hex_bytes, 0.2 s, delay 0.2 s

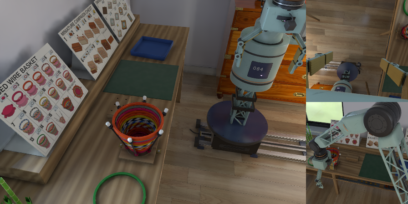R 421 499 762, 0 100 0, -97 0 24, 176. Base. Camera 859, 0 66 75, 100 0 0

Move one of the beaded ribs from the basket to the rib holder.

907A0C8057F7804938000800800800
